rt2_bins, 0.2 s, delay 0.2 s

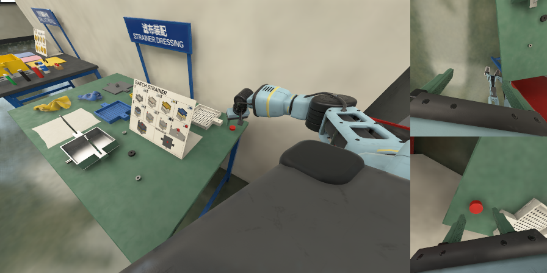R 588 -508 56, 27 -10 -96, 37 93 1, 60. L 422 387 376, 0 0 -100, 0 -100 0, 110. Base. Head -32 46. Camera 147 -42 581, 59 -36 -72, -52 -85 0

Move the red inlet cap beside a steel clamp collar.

0 128 127 122 128 128 128 116 128 128 128 128 128 128 0 128 128 128 128 128
